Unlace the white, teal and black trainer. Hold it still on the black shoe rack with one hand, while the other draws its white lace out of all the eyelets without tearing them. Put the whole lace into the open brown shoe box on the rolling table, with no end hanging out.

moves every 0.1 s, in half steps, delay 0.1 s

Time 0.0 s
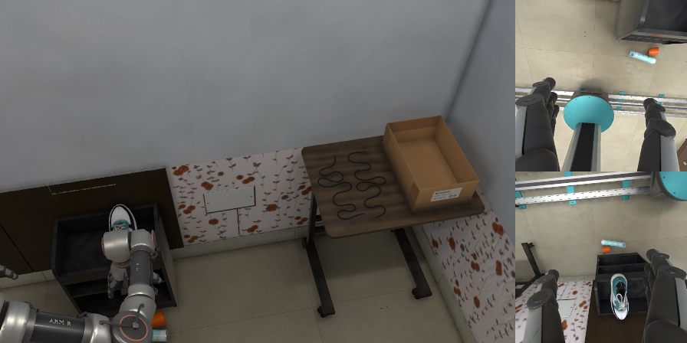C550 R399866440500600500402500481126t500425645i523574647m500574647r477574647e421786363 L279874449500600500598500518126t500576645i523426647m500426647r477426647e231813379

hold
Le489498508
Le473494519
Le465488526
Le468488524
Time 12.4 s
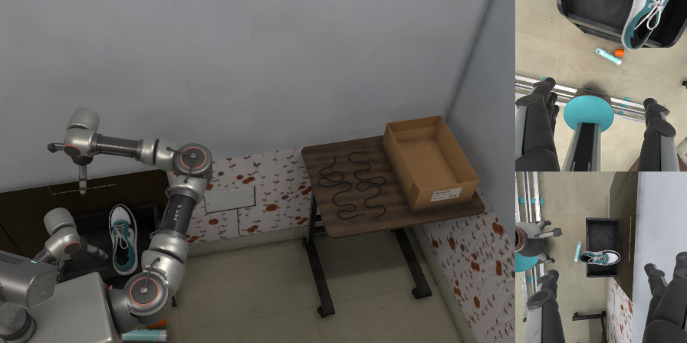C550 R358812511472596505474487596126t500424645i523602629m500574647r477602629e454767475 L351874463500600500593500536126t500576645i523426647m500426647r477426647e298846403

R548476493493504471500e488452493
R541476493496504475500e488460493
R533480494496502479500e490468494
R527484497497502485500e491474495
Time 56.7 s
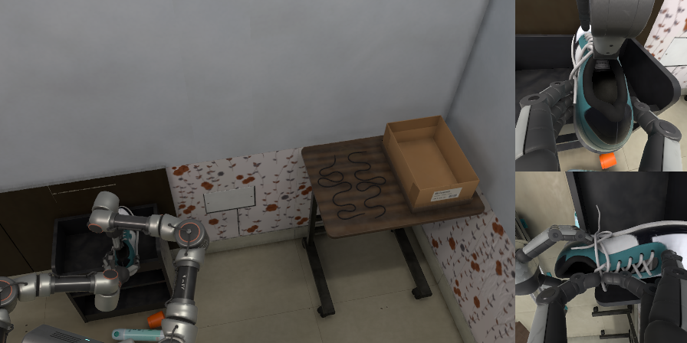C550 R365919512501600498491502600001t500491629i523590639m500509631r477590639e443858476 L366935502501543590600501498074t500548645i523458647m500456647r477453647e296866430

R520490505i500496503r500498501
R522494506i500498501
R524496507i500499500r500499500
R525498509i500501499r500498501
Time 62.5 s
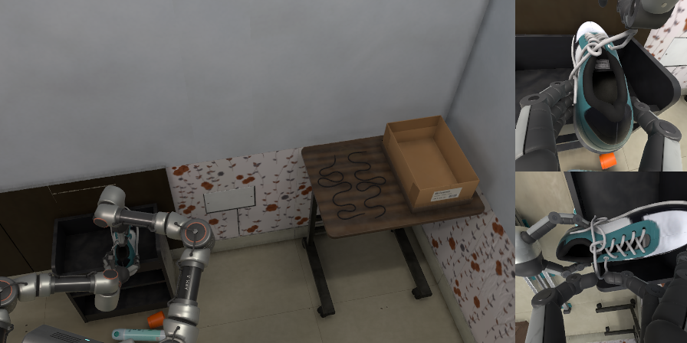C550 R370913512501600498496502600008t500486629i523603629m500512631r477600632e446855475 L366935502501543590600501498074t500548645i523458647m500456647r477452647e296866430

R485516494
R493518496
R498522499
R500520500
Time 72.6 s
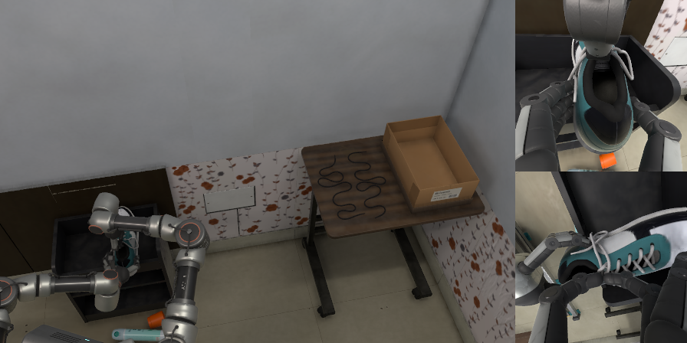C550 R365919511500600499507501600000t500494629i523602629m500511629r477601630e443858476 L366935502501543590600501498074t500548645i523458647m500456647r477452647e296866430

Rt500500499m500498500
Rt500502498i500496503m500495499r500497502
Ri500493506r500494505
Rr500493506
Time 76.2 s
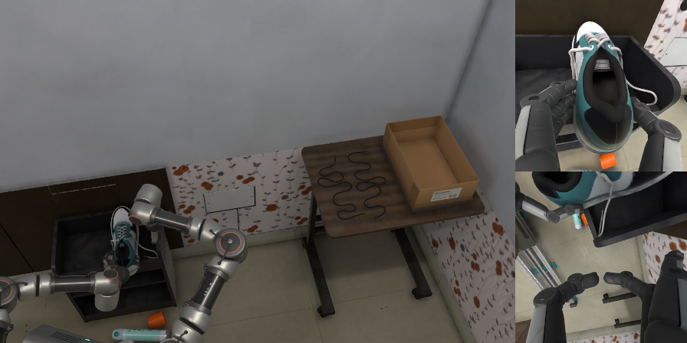C550 R404910512500600498507502600007t500487629i523595636m500511630r477601631e475856466 L366935502501543590600501498074t500548645i523458647m500456647r477452647e296866430

hold
Ri500504496
R495500502500496500500i500504497
R477504503500488500500
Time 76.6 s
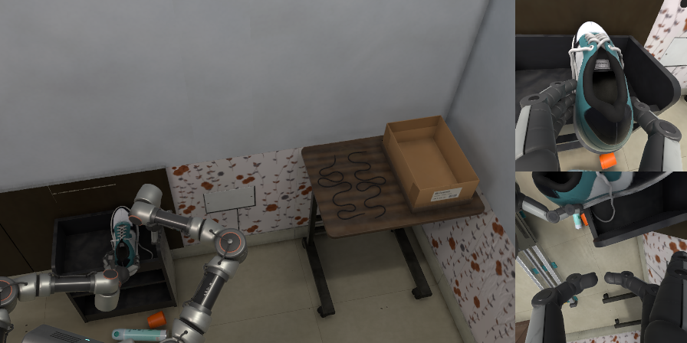C550 R404910512500600498507502600008t500486629i523600632m500512630r477602629e475856466 L366934502501543590600501498074t500548645i523458647m500456647r477452647e296866430

R459506507500480500500
R443508512500474500500
R432510515500468500500
R428510514500464500500
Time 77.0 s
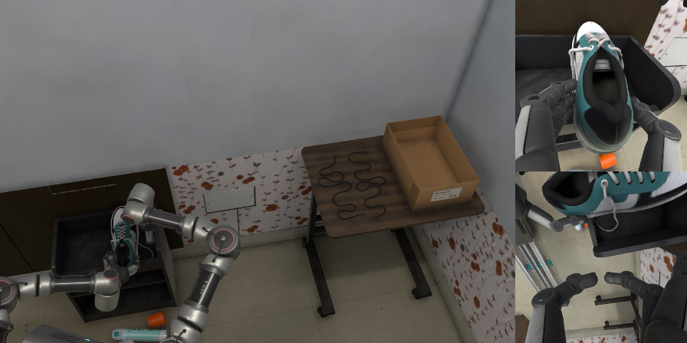C550 R395911513501600498493502600008t500486629i523602629m500512630r477602629e468856469 L366934502501543590600501498074t500548645i523458647m500456647r477452647e296866430

R428510514501464503500
R429510515501466503500e435500518
R435508514500468500500e438498513
R446506511500474500500e446502511
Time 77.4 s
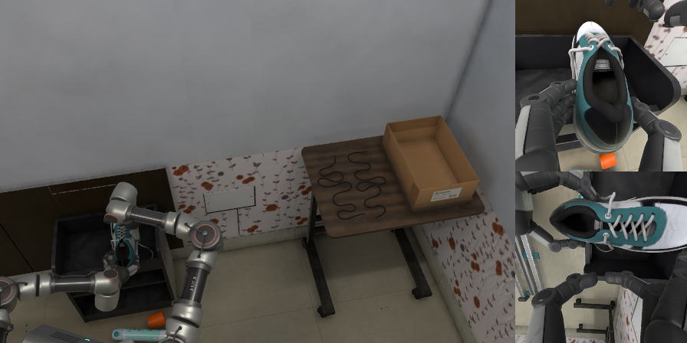C550 R379913517501600498466502594008t500486629i523603629m500512630r477602629e453857474 L366934502501543590600501498074t500548645i523458647m500456647r477452647e296866430

R462506506502482501500
R482504504502492501500
hold
hold
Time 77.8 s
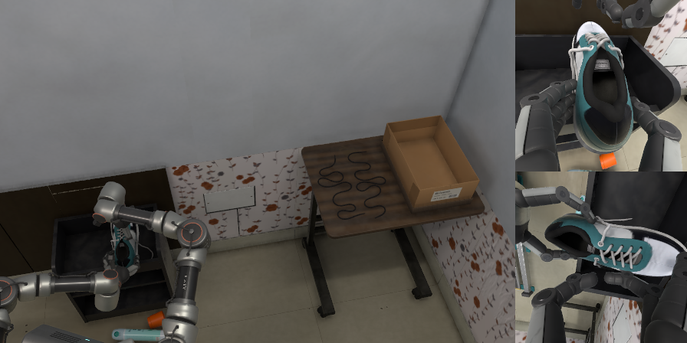C550 R371914518501600498453502588008t500486629i523603629m500512630r477602629e444857476 L366934502501543590600501498074t500548645i523458647m500456647r477452647e296866430

hold
R497502501500488500500
R496504500499478502500
R494506499499474502500
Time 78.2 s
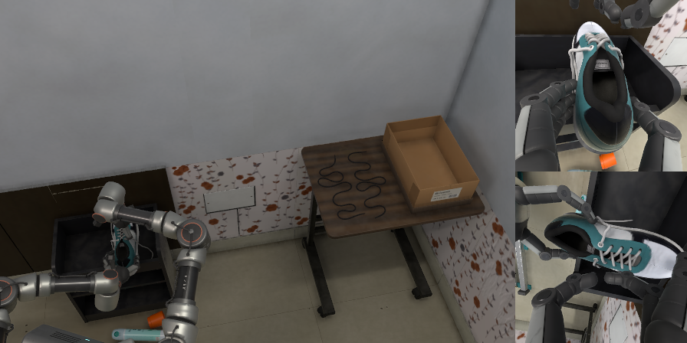C550 R370914518500600498446502584008t500486629i523603629m500512630r477602629e444858476 L366935502501543590600501498074t500548645i523458647m500456647r477452647e296866430

R494506499500470500500
R493506501500470500500
R493506501500470500500
R494506499500470500500
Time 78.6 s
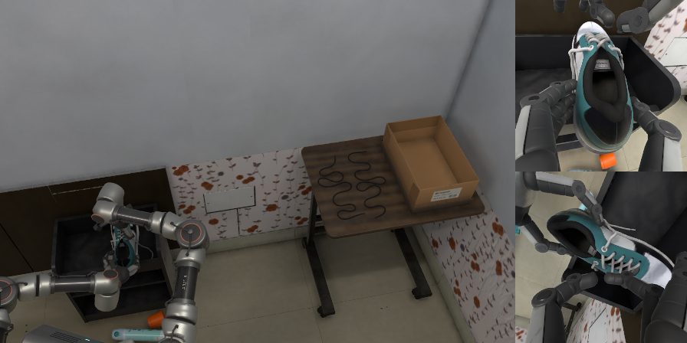C550 R369915518501600498430502572008t500486629i523603629m500512630r477602629e443859476 L366935502501543590600501498074t500548645i523458647m500456647r477452647e296866430

R494508499500472500500
R496512500500484500500e495502502
R500514500500494500500e500500500
R500516500
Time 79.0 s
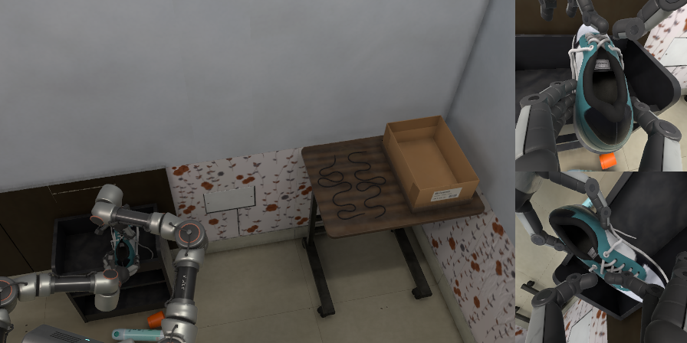C550 R368918518501600498419502559008t500486629i523603629m500512630r477602629e442860477 L366934502501543590600501498074t500548645i523458647m500456647r477452647e296866430

R500518500
R500512500
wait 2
Rm500501502
Rt500503500m500498502
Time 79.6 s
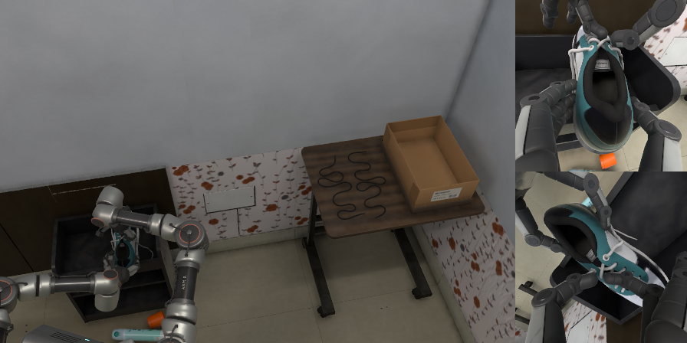C550 R368920518501600499419501559007t500486629i523603629m500511629r477602629e442861477 L366935502501543590600501498074t500548645i523458647m500456647r477452647e296866430

Rt500505500m500497501
Rm500496501
Rt500505500m500496501
Rt500499500m500496501
Rt500501499m500500501
Rt500503498i500497503m500497499r500497503
Rt500504497i500494505m500496498r500494505
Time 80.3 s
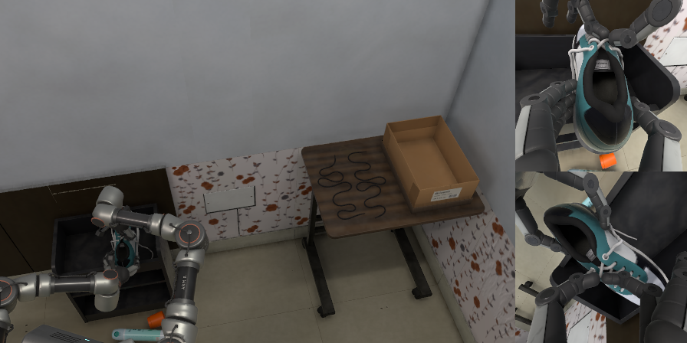C550 R368920518501600499419501559001t500489630i523603629m500508630r477602629e442861477 L366935502501543590600501498074t500548645i523458647m500456647r477452647e296866430

hold
Ri500494505r500494505
Rt500503498i500494505r500494505
Ri500494505r500493505
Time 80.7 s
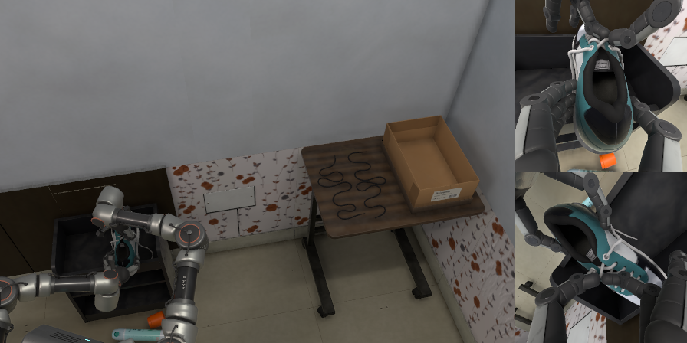C550 R368920518501600499419501559000t500490629i523597634m500508629r477597634e442861477 L366935502501543590600501498074t500548645i523458647m500456647r477452647e296866430

Rr500495504
hold
R503502502r500498501
R508498502r500500499
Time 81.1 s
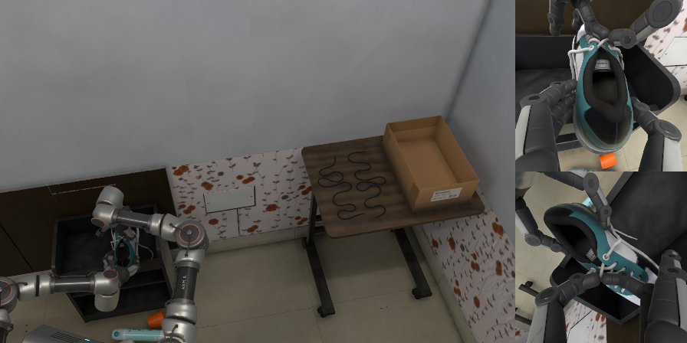C550 R368920518501600499419501559000t500490629i523591639m500508629r477591639e442861477 L366935502501543590600501498074t500548645i523458647m500456647r477452647e296866430

R511494504r500500499
R509494508i500501499m500497499r500497501
R508496509t500502499i500502498m500498500r500496502
R510500510i500503497r500498501
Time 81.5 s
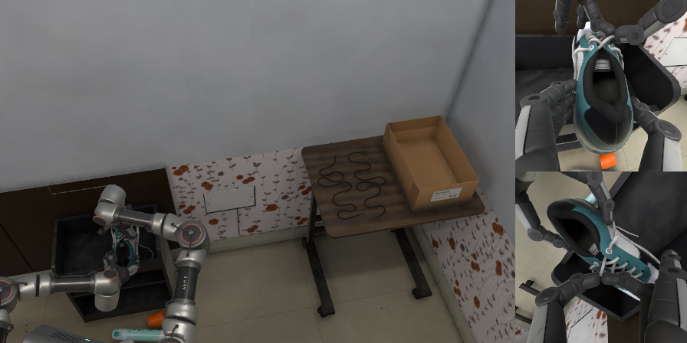C550 R370919519501600498419502559000t500490629i523591639m500508629r477588639e443861477 L366934502501543590600501498074t500548645i523458647m500456647r477452647e296866430

R509502508i500501499r500501499
Ri500498501r500503499
Rr500503499
Rt500502499m500498499r500502499
Rr500499500
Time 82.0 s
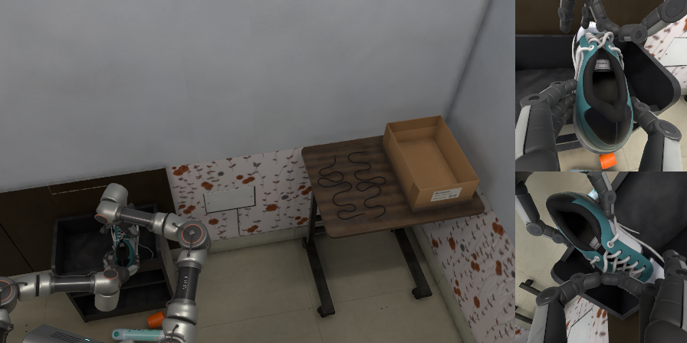C550 R371919521501600498419502559000t500492628i523590638m500507630r477590639e444861477 L366934502501543590600501498074t500548645i523458647m500456647r477452647e296866430

Rt500502499i500498502m500497499r500498501
hold
Rt500500499i500502499m500500499r500503498
Rt500497500i500509494m500503500r500510493
Rt500495501i500509493m500505501r500512491
Ri500509493m500505501r500510492
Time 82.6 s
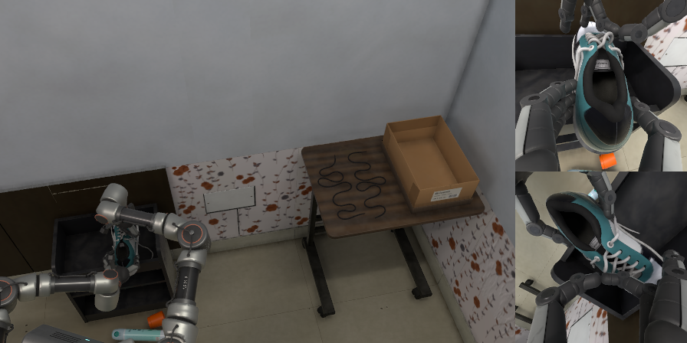C550 R371919521501600498419502559000t500490628i523594636m500508629r477594636e444861477 L366934502501543590600501498074t500548645i523458647m500456647r477452647e296866430

Ri500507494r500507495
hold
hold
hold
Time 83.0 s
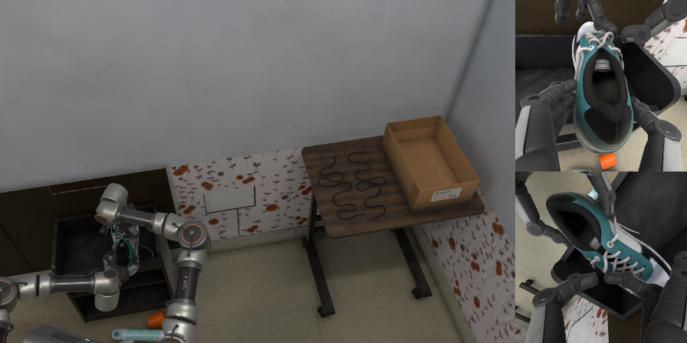C550 R371919521501600498419502559007t500487629i523602630m500512630r477603629e444861477 L366934502501543590600501498074t500548645i523458647m500456647r477452647e296866430

hold
R493496496500510500500
R486490492500518500500
R484490491500520500500
R486496492498518499500
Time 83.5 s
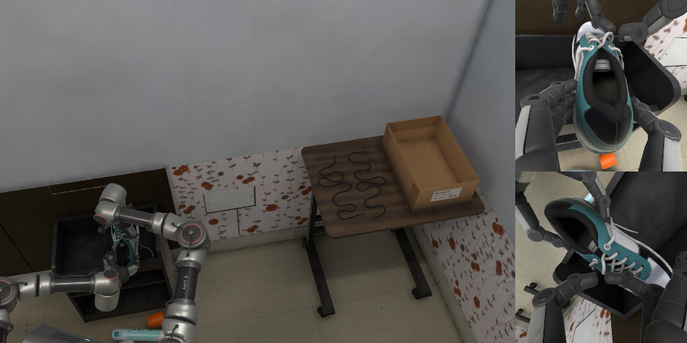C550 R370918520501600498424502564008t500487629i523602629m500512630r477603629e443861477 L366934502501543590600501498074t500548645i523458647m500456647r477452647e296866430

R491504495498512499500
R497510498
R500514500
R500516500
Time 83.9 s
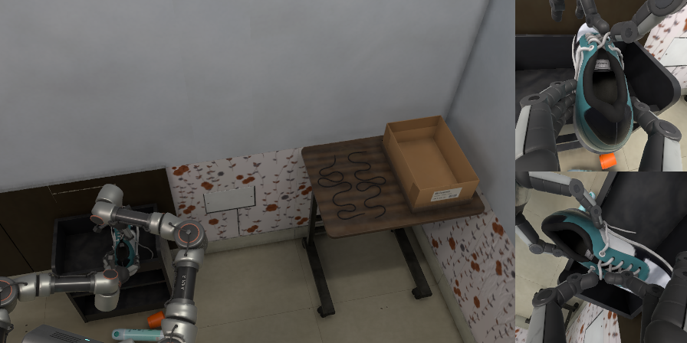C550 R368918518501600498430502571008t500487629i523602629m500512630r477603629e441861477 L366934502501543590600501498074t500548645i523458647m500456647r477452647e296866430

hold
Rm500501502
hold
R500506500500500500500
Rm500502503
hold
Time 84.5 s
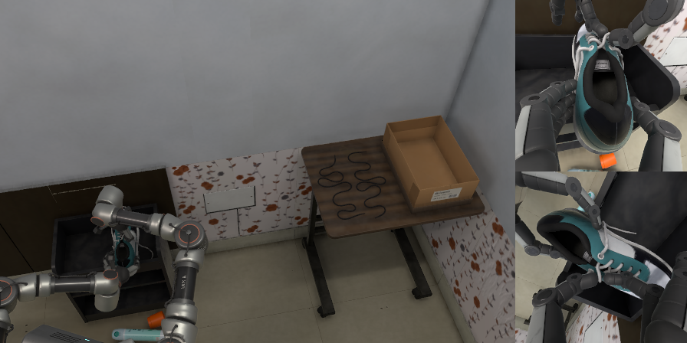C550 R367920518501600498430502571007t500487629i523602629m500511629r477603629e441862477 L366935502501543590600501498074t500548645i523458647m500456647r477452647e296866430

R503506499m500497502
hold
Rm500501502
Rt500503499i500499501m500499500r500498502
Rt500504498i500494505m500497498r500494505
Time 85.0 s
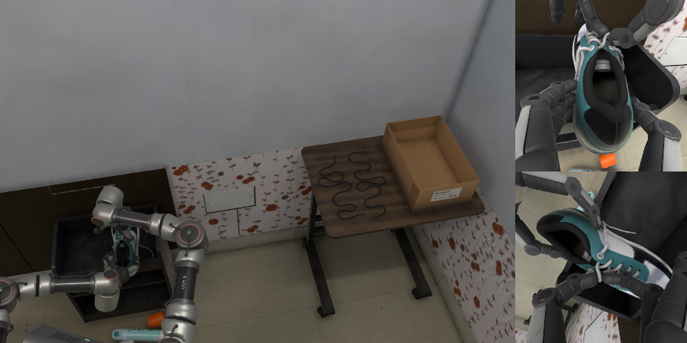C550 R368920518501600498430502571006t500487629i523602629m500510630r477603629e442862477 L366935502501543590600501498074t500548645i523459647m500456647r477452647e296866430

hold
Ri500494505r500494505
Ri500494505m500497500r500494505
Ri500494505r500494505
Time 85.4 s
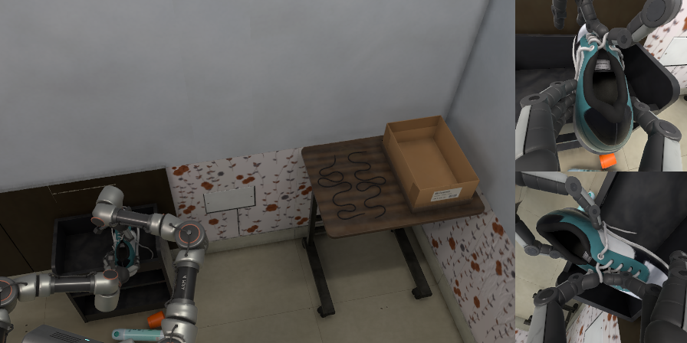C550 R368920518501600498430502571003t500489628i523596634m500510628r477597634e442862477 L366935502501543590600501498074t500548645i523459647m500456647r477452647e296866430

Ri500493505r500494504
Ri500497502r500497502
R502504501
R506500501i500499501r500497502
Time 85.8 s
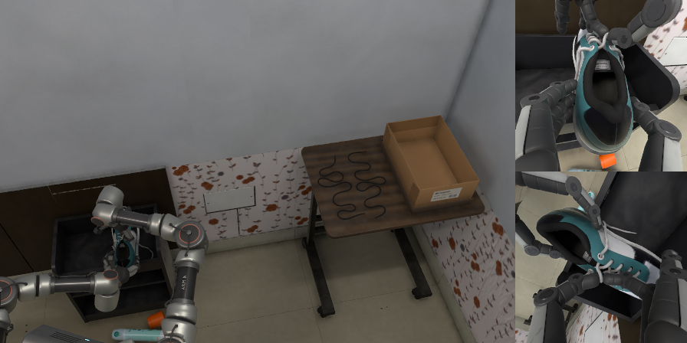C550 R368920518501600498430502571003t500489628i523590639m500510628r477591639e442862477 L366935502502543590600501498074t500548645i523459647m500456647r477452647e296866430

R511494501i500498501
R512492502
R513492505t500502499i500500499m500497499e508490498
R514496508t500503499i500498501
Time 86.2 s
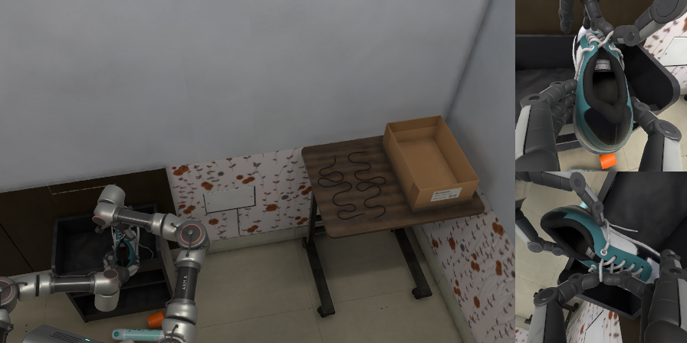C550 R369919519501600498430502571003t500489628i523588640m500510629r477588640e443861477 L366934502501543590600501498074t500548645i523459647m500456647r477452647e296866430

R514500508i500496502
R514502508i500494503
R513502510m500496499
R509502508
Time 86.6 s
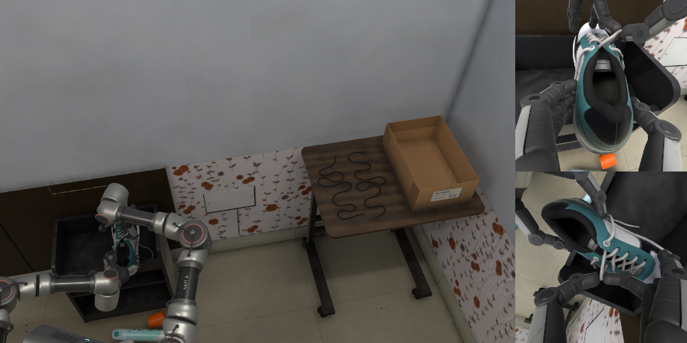C550 R373919520501600498430502571003t500489629i523584642m500510630r477588641e445861476 L366934502501543590600501498074t500548645i523459647m500456647r477452647e296866430

hold
Rt500503498
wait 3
Ri500501499r500501499
Rt500500499i500509495m500498499r500507495
Rt500498500i500516490m500501500r500513490
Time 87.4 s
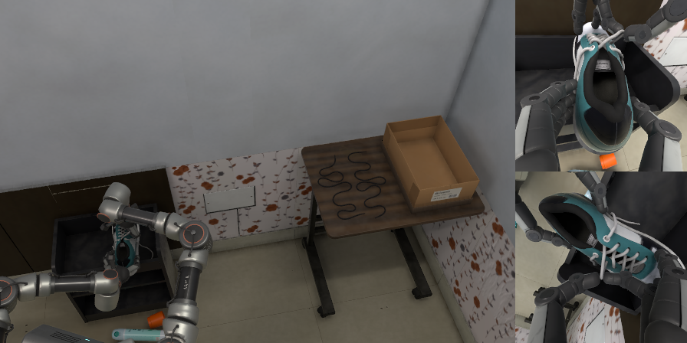C550 R373919521501600498430502571003t500489629i523583643m500510630r477588641e445861476 L366934502502543590600501498074t500548645i523459647m500456647r477452647e296866430

Rt500497500m500502500r500514489
Rt500497500i500511492
Ri500507494
Rt500499500
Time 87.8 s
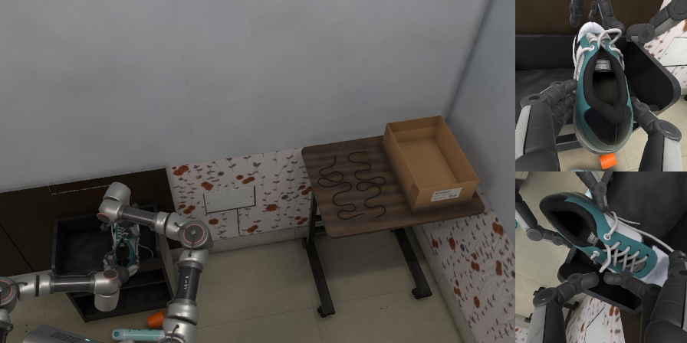C550 R374919521501600498430502571007t500487629i523598633m500512630r477601630e445861476 L366934502501543590600501498074t500548645i523459647m500456647r477452647e296866430

hold
hold
hold
R497496498500510500500
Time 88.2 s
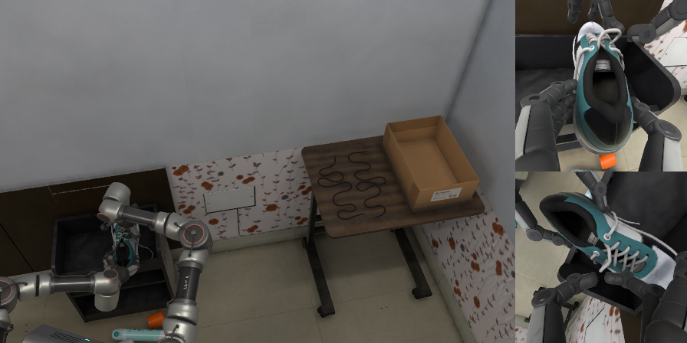C550 R373919521501600498430502571008t500486629i523602629m500512630r477603629e445861476 L366934502501543590600501498074t500548645i523459647m500456647r477452647e296866430

R493492496500522500500
R493488496500526500500
R492488498500528500500
R490488497501530498500
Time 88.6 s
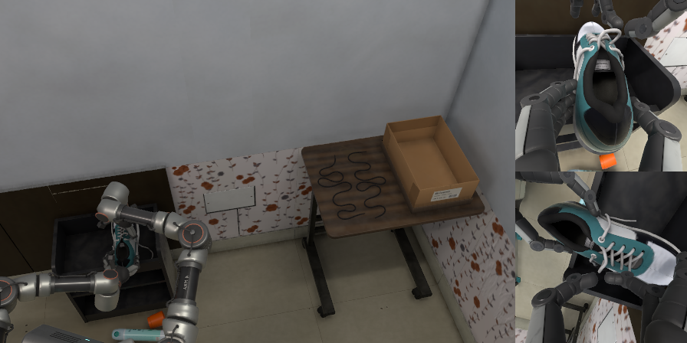C550 R372917520501600498442502581008t500486629i523602629m500512630r477603629e445860476 L366934502501543590600501498074t500548645i523459647m500456647r477452647e296866430

R489490496501530498500
R485498494500520500500e488492500
R482510492500508500500e486496501
R485516494500502500500
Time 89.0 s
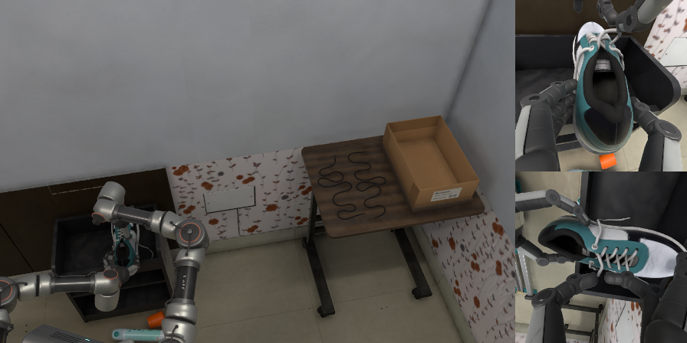C550 R369916519501600498458502591008t500486629i523602629m500512630r477603629e443858476 L366934502501543590600501498074t500548645i523459647m500456647r477452647e296866430

R492518498
R498518499
R500518500
hold
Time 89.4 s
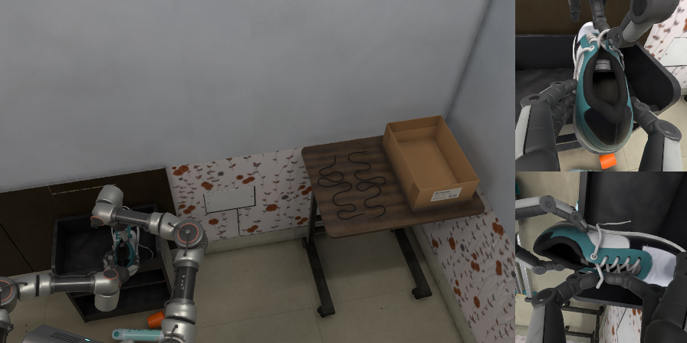C550 R367919519501600498458502591008t500486629i523602629m500511629r477603629e441860477 L366934502501543590600501498074t500548645i523459647m500456647r477452647e296866430

R500508500m500501502
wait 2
Rt500500501m500502503
Rt500503501m500499503
Rt500504501m500497502
Rt500505500
Rt500504500m500501501
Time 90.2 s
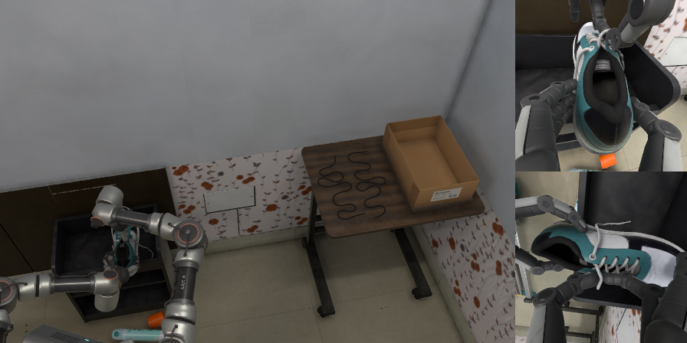C550 R367919519501600499458501591003t500489629i523602629m500510630r477603629e441860477 L366935502501543590600501498074t500548645i523459647m500456647r477452647e296866430

Rt500504500
Rt500500499m500499500
Rt500501499i500497503m500496499r500497503
Rt500501498i500495505m500494498r500494505
Ri500494505m500495499
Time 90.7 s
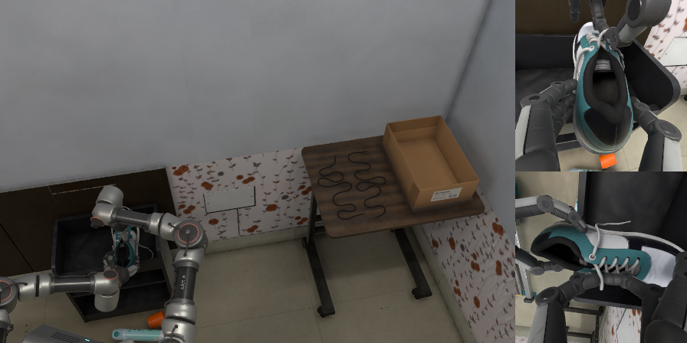C550 R367919519501600499458502591002t500490628i523601630m500510629r477602630e441860477 L366935502501543590600501498074t500548645i523459647m500456647r477452647e296866430

Ri500494505r500494505
Ri500494505r500494505
Ri500493505r500494505
hold
